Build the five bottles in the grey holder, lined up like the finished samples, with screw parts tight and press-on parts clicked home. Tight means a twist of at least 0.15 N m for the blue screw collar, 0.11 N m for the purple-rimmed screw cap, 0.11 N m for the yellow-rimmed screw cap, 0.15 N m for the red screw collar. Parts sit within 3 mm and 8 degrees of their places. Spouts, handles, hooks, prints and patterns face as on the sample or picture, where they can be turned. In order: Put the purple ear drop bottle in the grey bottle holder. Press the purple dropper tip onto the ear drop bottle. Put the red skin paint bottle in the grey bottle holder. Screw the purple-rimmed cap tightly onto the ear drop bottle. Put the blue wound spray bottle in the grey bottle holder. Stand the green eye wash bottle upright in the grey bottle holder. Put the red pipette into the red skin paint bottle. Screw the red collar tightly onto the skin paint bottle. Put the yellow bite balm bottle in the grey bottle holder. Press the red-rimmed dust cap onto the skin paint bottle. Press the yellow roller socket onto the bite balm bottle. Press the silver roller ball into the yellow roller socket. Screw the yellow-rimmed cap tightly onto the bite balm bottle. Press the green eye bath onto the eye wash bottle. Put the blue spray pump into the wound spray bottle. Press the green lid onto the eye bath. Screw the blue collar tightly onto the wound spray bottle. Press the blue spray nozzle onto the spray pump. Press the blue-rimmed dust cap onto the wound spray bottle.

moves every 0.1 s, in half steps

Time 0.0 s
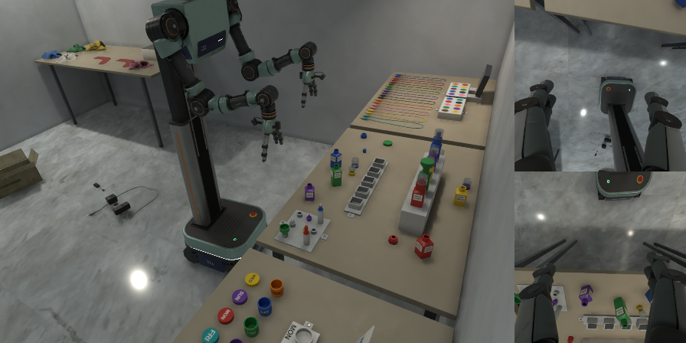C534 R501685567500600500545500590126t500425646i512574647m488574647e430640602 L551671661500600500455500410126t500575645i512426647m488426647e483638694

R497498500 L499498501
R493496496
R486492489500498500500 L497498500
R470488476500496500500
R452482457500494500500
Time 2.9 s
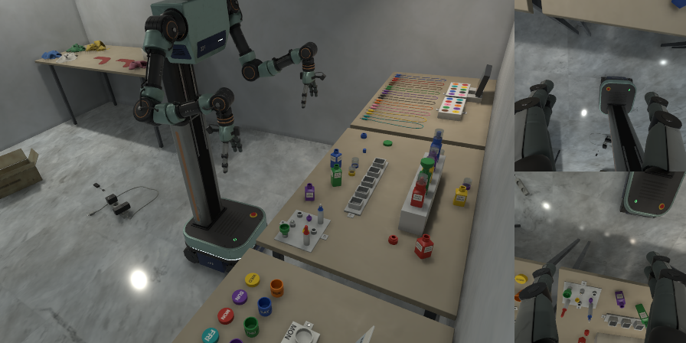C534 R462670530500600500526500596126t500425646i512574647m488574647e388627556 L551671657500600500454500411126t500575645i512426647m488426647e484638693

B517497467
R503502497 B521495458
B525494448
B529493441
B533492433
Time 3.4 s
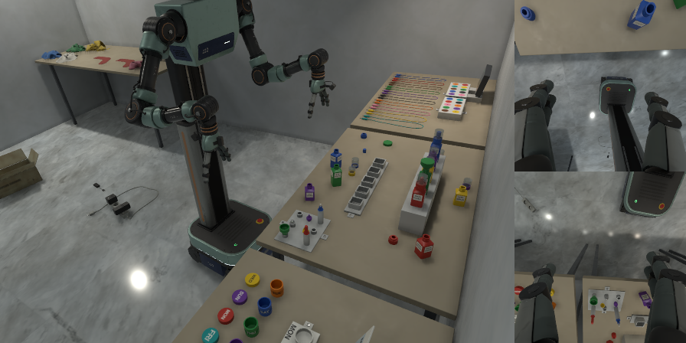C534 R447671515500600500544500590126t500425646i512574647m488574647e380627554 L558671623500600500438500421126t500575645i512426647m488426647e497638673

B536491426
B537491423
B539490419
B539490419
B538490421
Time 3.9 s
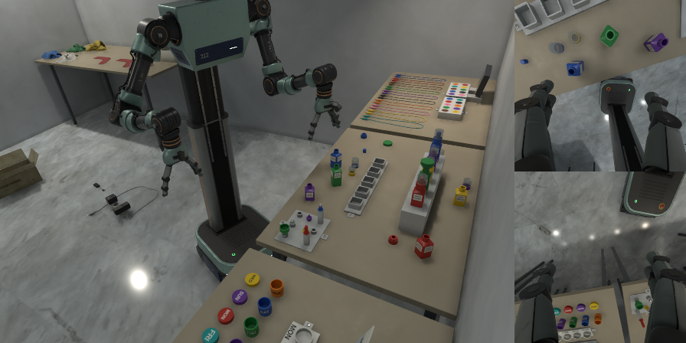C534 R417671497500600500568500573126t500425646i512574647m488574647e365627554 L555671569500600500418500443126t500575645i512426647m488426647e511638635

B537491422
B535491427
B533492432
B531493437
B526494445
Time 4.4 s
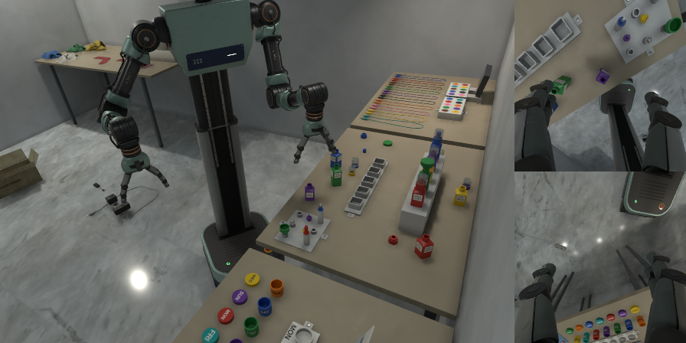C534 R387671489500600500584500553126t500425646i512574647m488574647e351627558 L539671523500600500406500466126t500575645i512426647m488426647e513638597

B522495454
B518496463
B513498474
B508498484
hold
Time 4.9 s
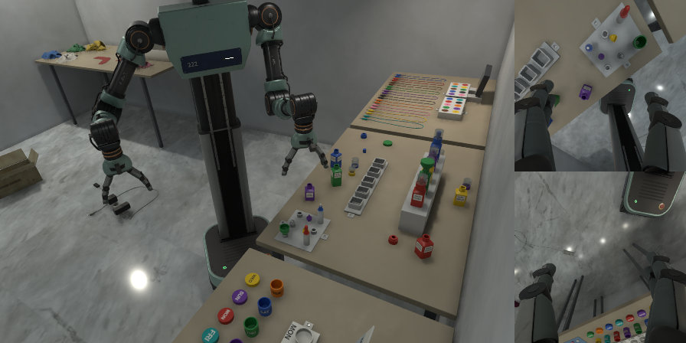C534 R375671488500600500590500544126t500425646i512574647m488574647e345627561 L529671506500600500403500476126t500575645i512426647m488426647e511638580

hold
hold
hold
hold
hold
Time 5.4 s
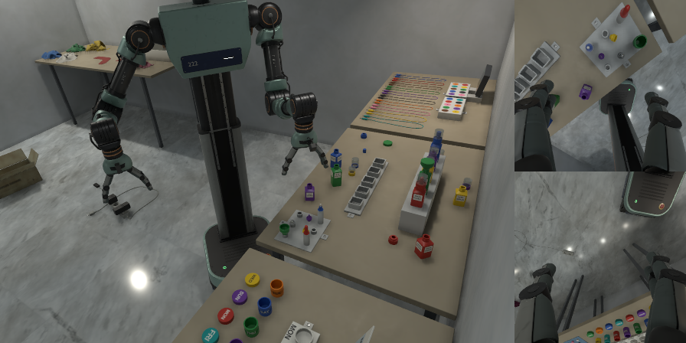C534 R375671489500600500590500544126t500425646i512574647m488574647e345627561 L529671506500600500403500476126t500575645i512426647m488426647e511638579

hold
hold
hold
L503506511500502500500t500494500i500506500m500506500
L506516520500504500500t500488500i500512500m500512500
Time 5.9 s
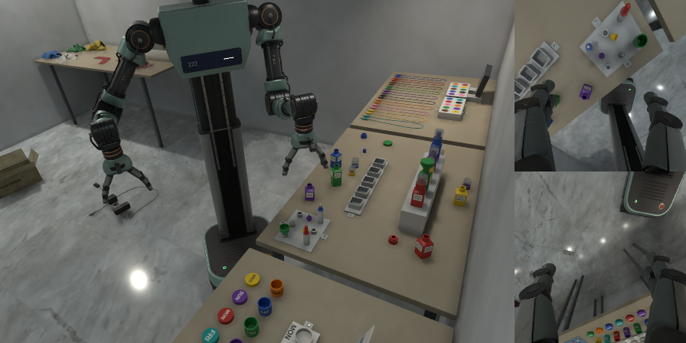C534 R375671489500600500590500544126t500425646i512574647m488574647e345627561 L529672507500600500403500477125t500572646i512430647m488430647e511638580

L510532535500510500500t500488500i500512500m500512500
L514548551500518500500t500490500i500511500m500511500
L518562564499524501500t500493500i500511500m500511500
L518570569499528501500t500495500i500511500m500511500
L520572568500530500500t500495500i500511500m500511500
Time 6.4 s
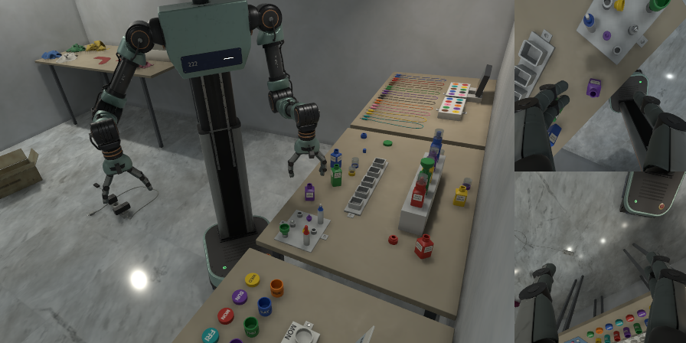C534 R375671489500600500590500544126t500425646i512574647m488574647e345627561 L533687522500600500400500496092t500558646i512448647m488448647e515643596

L518566561500526500500t500494500i500511500m500511500
L513556550500518500500t500492500i500511500m500511500
L510546535500512500500t500492500i500511500m500511500
L506532523t500491500i500510500m500510500
L504520513499502499500t500491500i500505500m500505500
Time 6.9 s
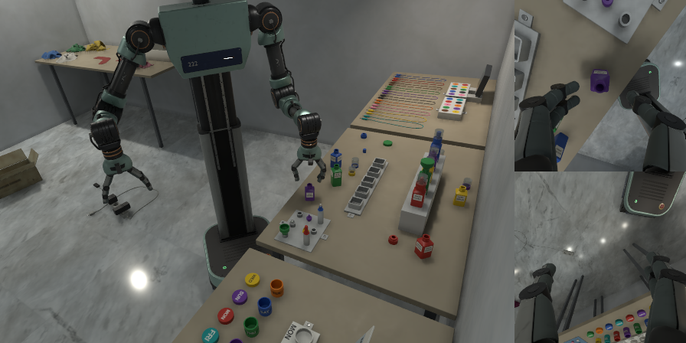C534 R375671489500600500590500544126t500425646i512574647m488574647e345627561 L536700532500600500400500510066t500546646i512463647m488463647e518643609

Lt500491500i500504500m500504500
Lt500491500
Lt500497499i500505499m500505499
Lt500481496i500516497m500516497
Lt500495499i500504499m500504499
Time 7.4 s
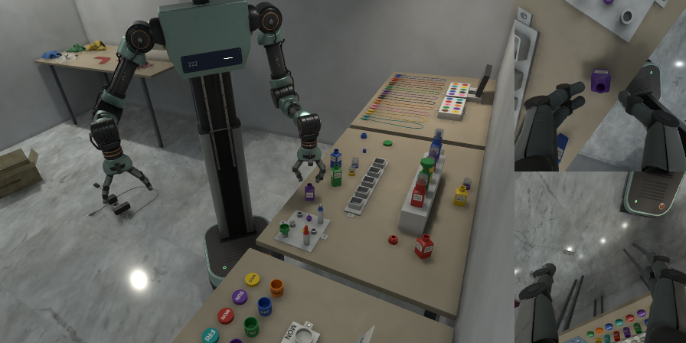C534 R375671489500600500590500544126t500425646i512574647m488574647e345627561 L536701532500600500400500510040t500530644i512473645m488473645e517643610

Lt500500501i500496501m500496501
hold
Lt500504501i500494501m500494501
L500500503
hold
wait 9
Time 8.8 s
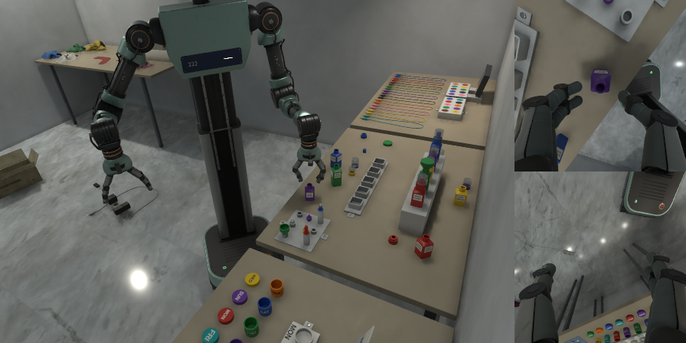C534 R375671489500600500590500544126t500425646i512574647m488574647e345627561 L536701532500600500400500510052t500535646i512466647m488466647e517643610

L500496503
hold
hold
hold
L501506501499502501500
L501518501
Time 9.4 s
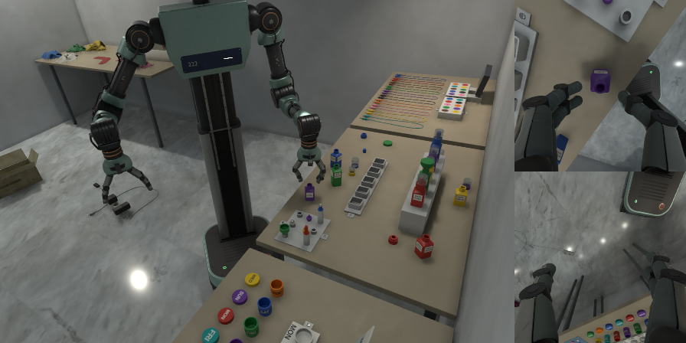C534 R375671489500600500590500544126t500425646i512574647m488574647e345627561 L536702532500600500401500510052t500535646i512466647m488466647e518643610

L500534503
L500544503
L501546501
L500542500500500500500t500495500i500505500m500505500
L500528500t500487500i500512500m500512500
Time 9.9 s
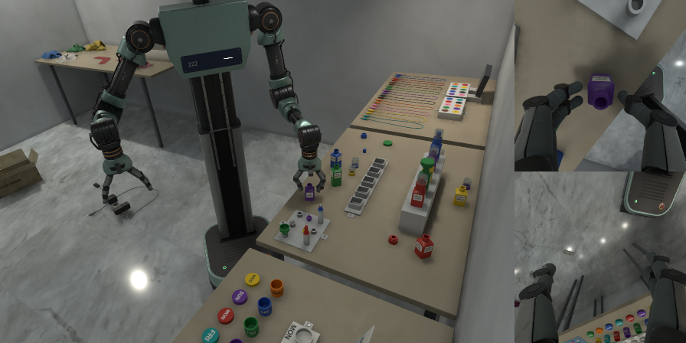C534 R375671489500600500590500544126t500425646i512574647m488574647e345627561 L536713532500600500401500510047t500533646i512468647m488468647e516643609

L499516501i500512500m500512500
L500506503t500494498i500505499m500505499
L500502503t500488495i500509497m500509497
Lt500480492i500515495m500515495
R501498501 Lt500479492i500516495m500516495
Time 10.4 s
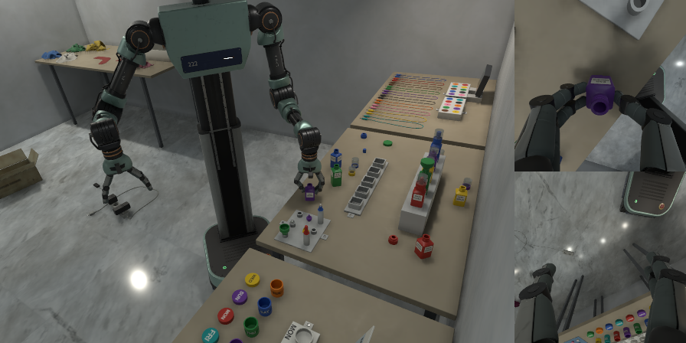C534 R375671489500600500590500544126t500425646i512574647m488574647e345627561 L536714532500600500401500510032t500525645i512475646m488475646e516643608

Li500516495m500516495
hold
hold
L500486503
L507472501500502500500
L533460499500506500500
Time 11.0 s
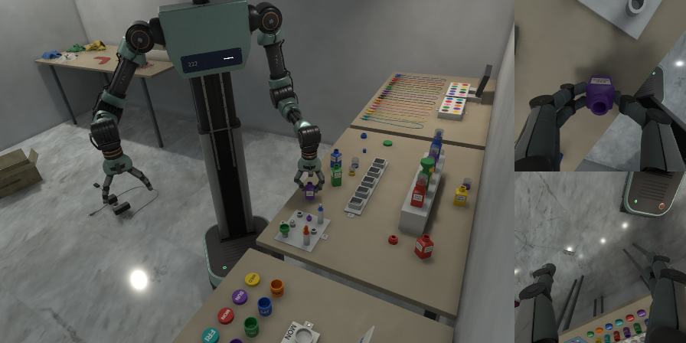C534 R375671489500600500590500544126t500425646i512574647m488574647e345627561 L536712532500600500401500511032t500525645i512475646m488475646e517643609

L559454497500508500500
L586460496500512500500
L600476496500516503500
L607486497499518501500
L607490500500518500500
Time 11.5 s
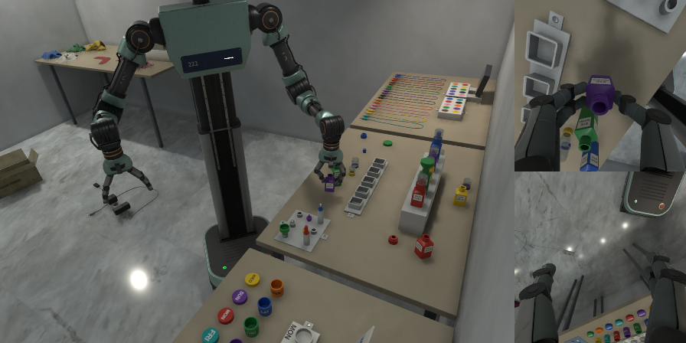C534 R375671489500600500590500544126t500425646i512574647m488574647e345627561 L559704531499600500403499523032t500525645i512475646m488475646e537638607

L607490512500518500500
L606490524500520500500
L600492541499520499500
L592492555499518499500
L586492570499518499500
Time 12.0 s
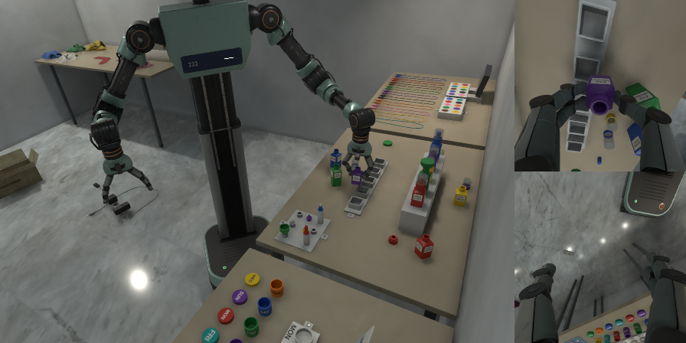C534 R375671488500600500590500544126t500425646i512574647m488574647e345627561 L586702539499600500408499540032t500525645i512475646m488475646e555628610

L578492575500518500500
L571494579500516500500
L565496577500512500500
L555502567500508500500
L541506552500506500500
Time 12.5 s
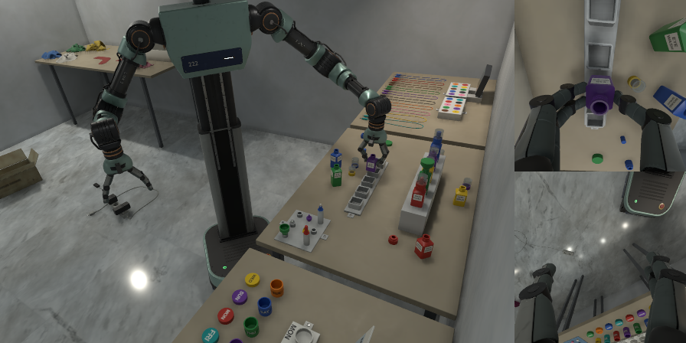C534 R375670489500600500590500544126t500425646i512574647m488574647e345627561 L605701558499600500414499551032t500525645i512475646m488475646e566616622

L525510534
L513510518
L504506507
hold
hold
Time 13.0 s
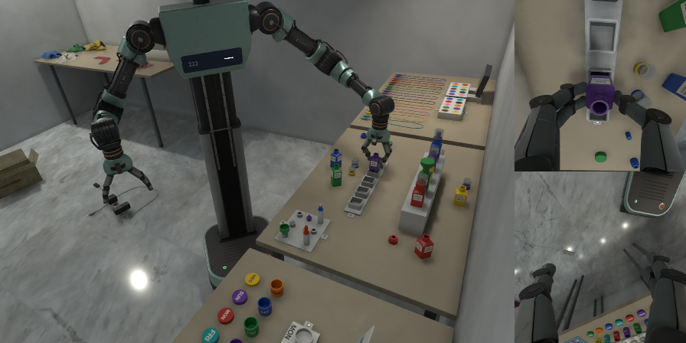C534 R375671489500600500590500544126t500425646i512574647m488574647e345627561 L609704563499600500415499552032t500525645i512475646m488475646e567614623

hold
hold
hold
L496498501
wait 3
L499502501499500499500
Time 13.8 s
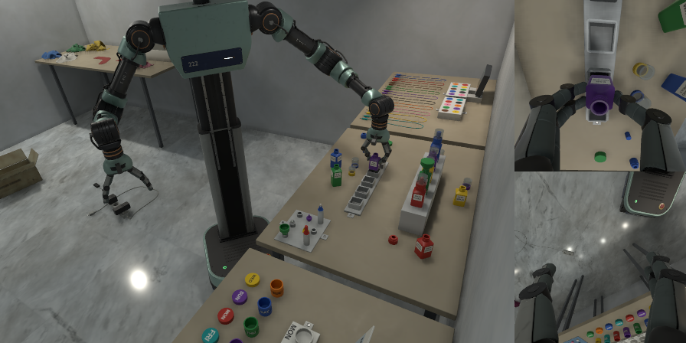C534 R375670489500600500590500544126t500425646i512574647m488574647e345627561 L609704563499600500415499552032t500525645i512475646m488475646e567614623

L497508500
L497514500499500499500
L497518500
L499522501499500499500
L499526501
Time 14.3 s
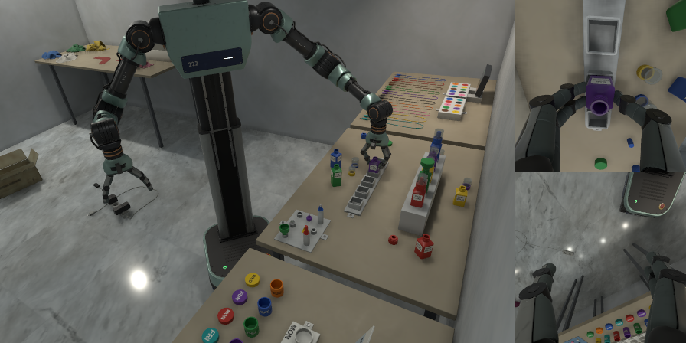C534 R375670489500600500590500544126t500425646i512574647m488574647e345627561 L608708563500600499415501552032t500524645i512475646m488475646e565617622

L499524501
L499516501
hold
hold
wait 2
Lt500490497i500509498m500509498
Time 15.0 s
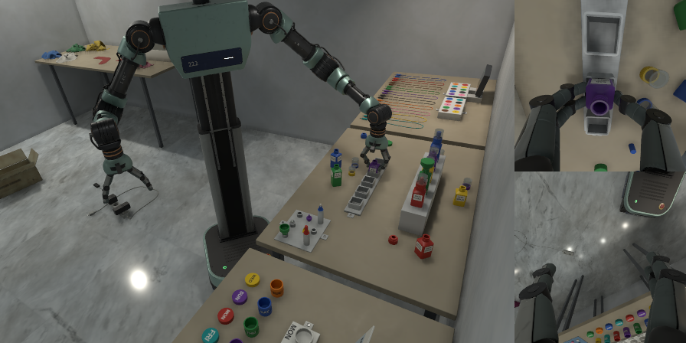C534 R375671489500600500590500544126t500425646i512574647m488574647e345627561 L608712563500600499415501552034t500526645i512474646m488474646e563619619

Lt500499500i500501500m500501500
Lt500501500i500499500m500499500
L500500503t500502500i500497500m500497500
Lt500503500i500496500m500496500
Lt500506500i500495500m500495500
L500498500
Li500497500m500497500
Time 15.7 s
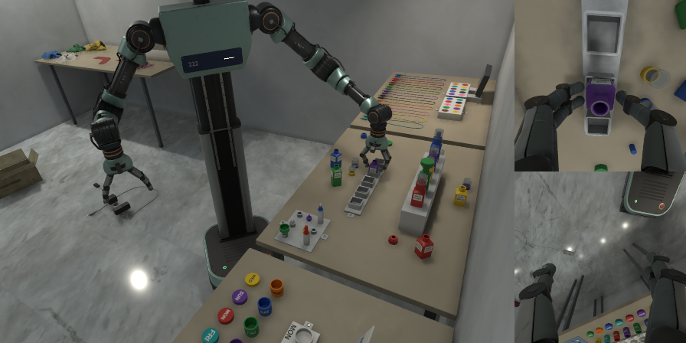C534 R375670489500600500590500544126t500425646i512574647m488574647e345627561 L609712563500600499415501552045t500531645i512469646m488469646e563620619

hold
Lt500501500
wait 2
L499486501
L499470501t500497500i500504500m500504500
L500448503t500489500i500511500m500511500
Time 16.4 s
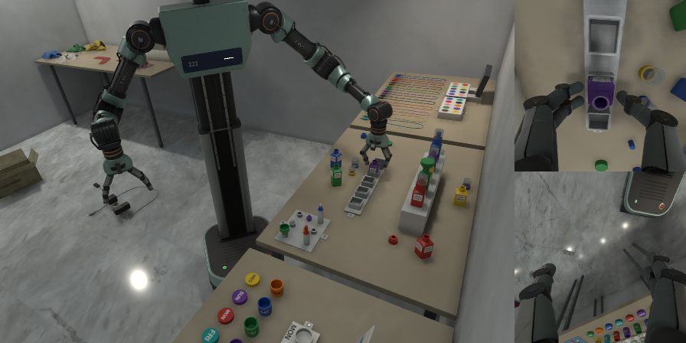C534 R375671489500600500590500544126t500425646i512574647m488574647e345627561 L609708562500600499415501552045t500531645i512470646m488470646e564618621

L494432500500502500500t500495500i500504500m500504500
L473428487500510500500t500499500i500502500m500502500
L449436474499518501500t500496500i500504500m500504500
L428460462499526501500t500492499i500507499m500507499
L414484453499530501500t500498500i500503500m500503500
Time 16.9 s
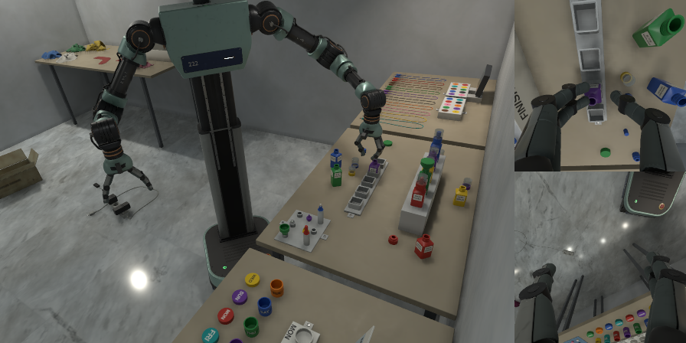C534 R375670489500600500590500544126t500425646i512574647m488574647e345627561 L600694558500600498422501562029t500523645i512477646m488477646e569610628

L405496447497532500500t500498500i500503500m500503500
L407498449497534500500t500490497i500508498m500508498
L411500450497534500500t500498500i500502500m500502500
L414500450497536500500t500491497i500508498m500508498
L417498450499536499500t500505502i500496501m500496501
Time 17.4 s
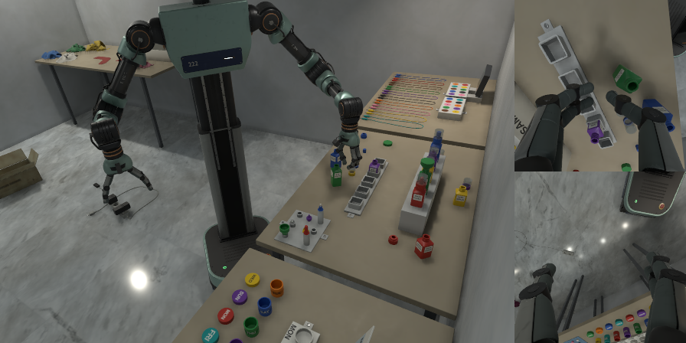C534 R375670489500600500590500544126t500425646i512574647m488574647e345627561 L573694542500600496448503585014t500516643i512484645m488484645e556625622

L420498447499536499500t500505502
L424500440497536500500
L429500438497536500500
L432500432497536500500
L434500428499536499500
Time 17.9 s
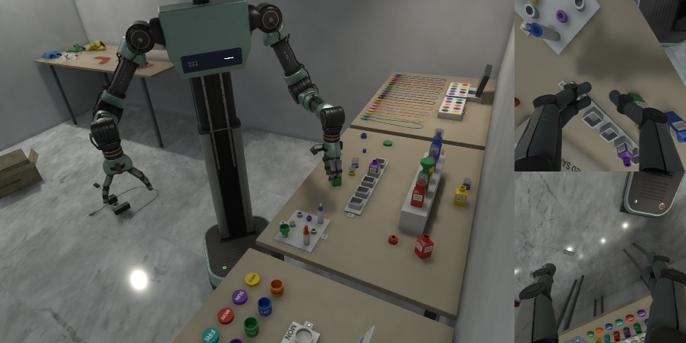C534 R375671489500600500590500544126t500425646i512574647m488574647e345627561 L554694524499600494479505598025t500522645i512479646m488479646e537638607

L435500426497536497500
L432500423497536497500
L432500423496532499500
L434504425496530499500
L442524433497528497500
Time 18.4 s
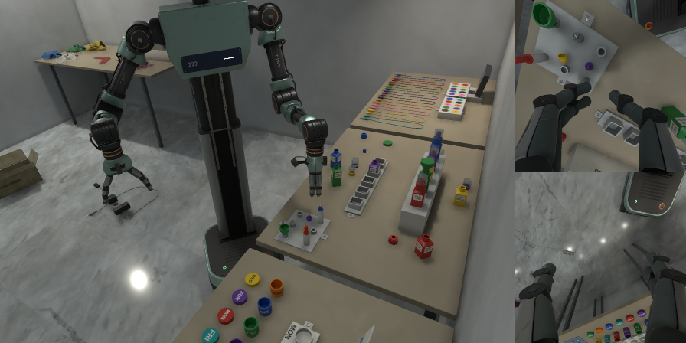C534 R375671489500600500590500544126t500425646i512574647m488574647e345627561 L536696503498600492510508599025t500522645i512479646m488479646e518640587

L455546449499524499500
L473556470497516500500
L492552491497506500500
L499542501
L501524501
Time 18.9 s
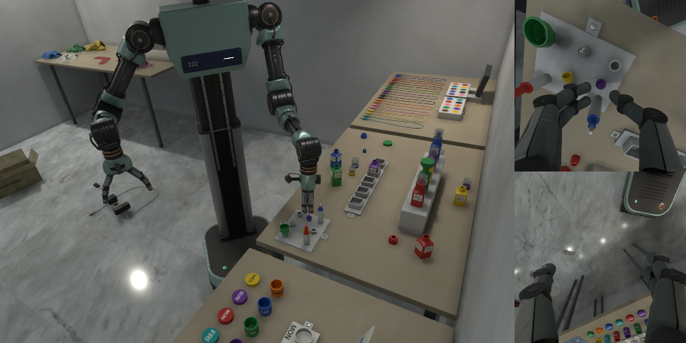C534 R375671489500600500590500544126t500425646i512574647m488574647e345627561 L531709497498600492520508598025t500522645i512479646m488479646e513638579

L501510501
L500502503500500500500
hold
hold
hold
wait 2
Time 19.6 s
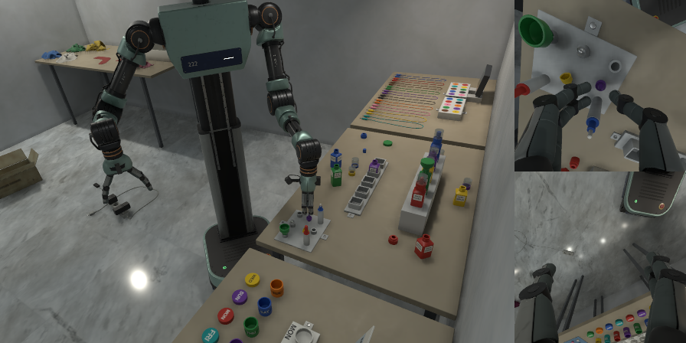C534 R375671489500600500590500544126t500425646i512574647m488574647e345627561 L531710497498600492520508598025t500522645i512479646m488479646e513638579

L504498501
hold
hold
hold
L500504503
L501510501
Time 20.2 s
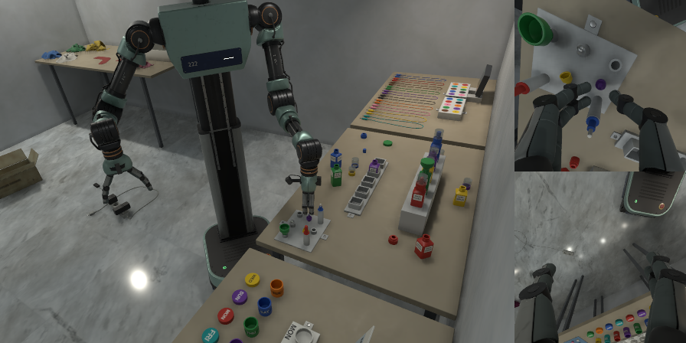C534 R375671489500600500590500544126t500425646i512574647m488574647e345627561 L531710497498600492520508598025t500522645i512479646m488479646e513638578

L503522503
L503530503
L501532501
L501526501t500496500i500503500m500503500
L500520503t500495500i500504500m500504500
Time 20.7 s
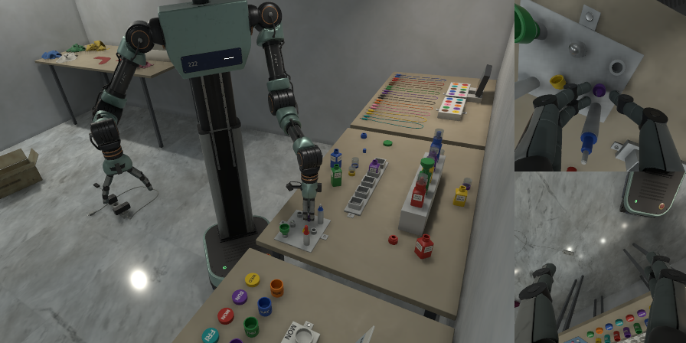C534 R375671488500600500590500544126t500425646i512574647m488574647e345627561 L532718497498600492520508598024t500521645i512480646m488480646e514637576

L500510503t500495500
L500504503t500495500i500504500m500504500
Lt500495500i500504500m500504500
Lt500495500i500504500m500504500
Lt500501500i500499500m500504500
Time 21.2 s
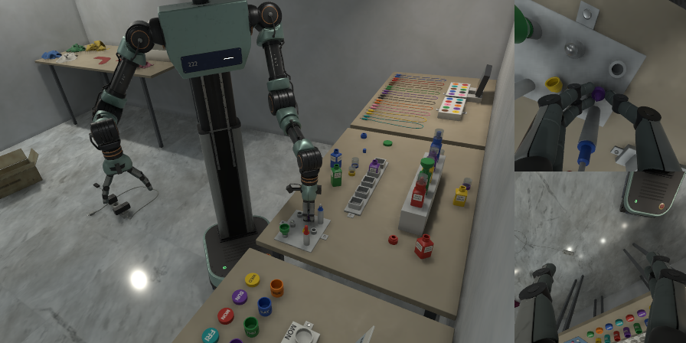C534 R375671489500600500590500544126t500425646i512574647m488574647e345627561 L532719497498600492520508598013t500515646i512484647m488485646e514637576

Lt500493497i500505498m500504498
Lt500480490i500515494m500514494
Lt500473486i500520492m500518492
Lt500476487i500520492
L501496501i500521491
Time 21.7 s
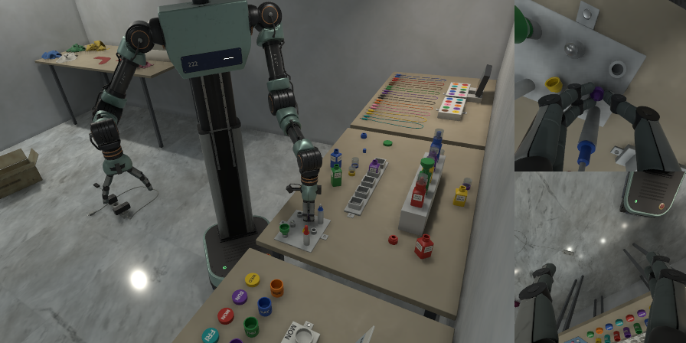C534 R375671489500600500590500544126t500425646i512574647m488574647e345627561 L532719497498600492520508598008t500511645i512484646m488487645e514637576

L501484501
L501468501
L500442503500496500500
L500416503500492500500t500476487i500522490m500518492
L501400504500488500500t500473484i500525488m500520490
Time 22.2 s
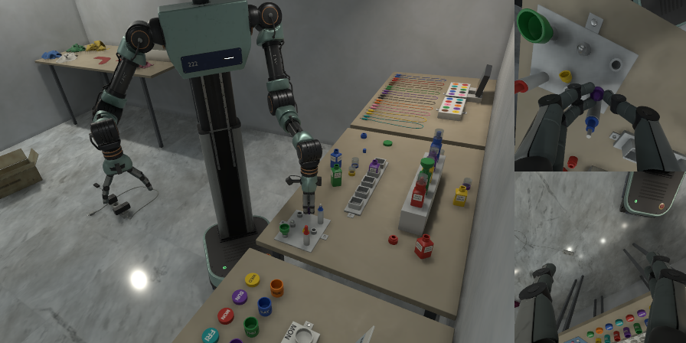C534 R375671488500600500590500544126t500425646i512574647m488574647e345627561 L532708497499600492517508598008t500511644i512484646m488487646e513638579

L508394509500486500500t500471481i500527486m500523488
L532414530500484500500t500469480i500529486m500524488
L558436550500484500500i500529485m500521489
L576472565500482500500t500472482i500535482m500509496
L583496572500482500500t500476486m500509496
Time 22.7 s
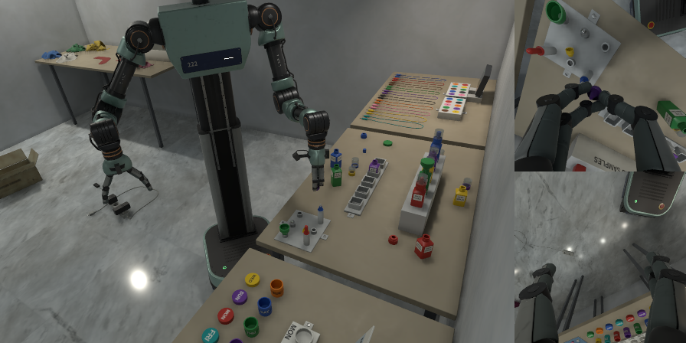C534 R375671488500600500590500544126t500425646i512574647m488574647e345627561 L542688506500600491502509600000t500506642i512480648m488501639e522640588

L587508577500480500500
L585508574499480501500
L585508574500480500500i500538480m500509495
L585506574500480500500
L583506575499482499500
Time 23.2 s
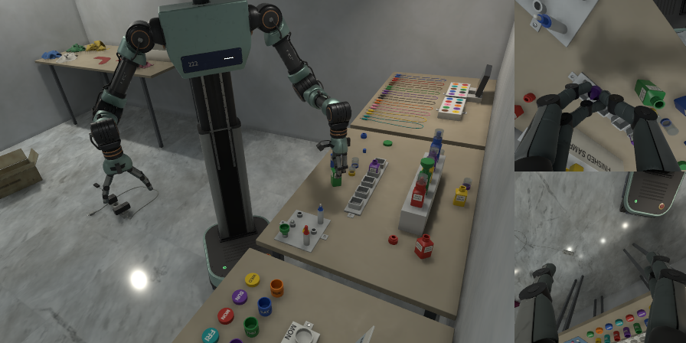C534 R375671489500600500590500544126t500425646i512574647m488574647e345627561 L565690526502600491484509598000t500507643i512480648m488502640e545634609

L583506575497482500500
L583508575499482501500
L585508574500482500500
L586506575499482499500
L582506574497484500500
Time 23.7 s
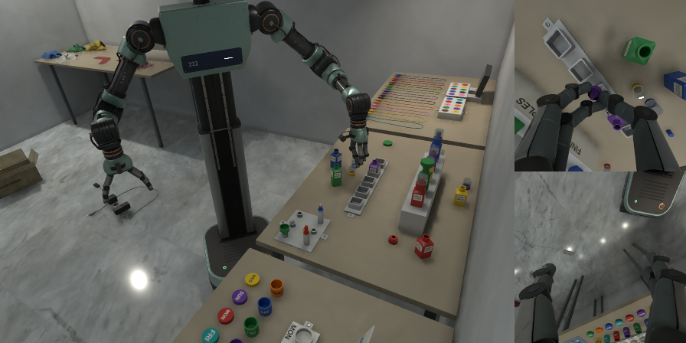C534 R375670489500600500590500544126t500425646i512574647m488574647e345627561 L588693546504599490468511594000t500507643i512480648m488502640e564616627

L580506572500486500500
L578508569500488500500
L563512558t500476486i500539479
L549516547499496499500
L531516528
